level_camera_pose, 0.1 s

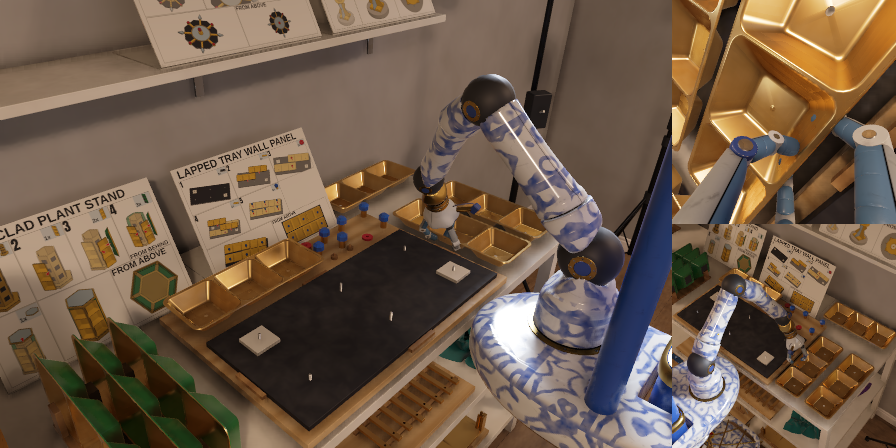R 315 777 1287, 35 85 38, -59 52 -62, 42, tips 0 9 133, 33 21 146, -33 21 146. Base. Camera 810, 0 50 87, 100 -1 0
R579694572535585538441552438042t500500500i500500500m500500500 B500500500

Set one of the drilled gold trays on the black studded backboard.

R579694572535585539441552438038t500508493i497490499m503490499
